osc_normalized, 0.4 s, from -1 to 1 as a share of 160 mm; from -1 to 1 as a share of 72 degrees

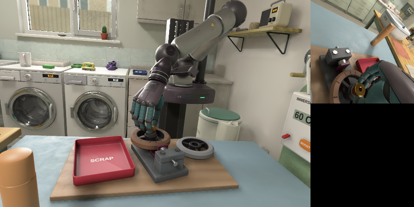R 536 -228 98, -1 0 -100, 82 -57 -1, 25, tips 15 24 124, 21 67 126, 4 63 126, -13 63 121, -28 62 110. Camera 1079 -318 330, -95 17 -28, 16 99 7

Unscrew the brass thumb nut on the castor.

[0.006, 0.004, 0.001, 0.000, 0.001, 0.603, 0.85, 0.008, 0.092, -0.021, -0.007, -0.051, -0.013, -0.001, -0.001, -0.007, 0.000, -0.018, 0.000, 0.000, 0.000, 0.000]
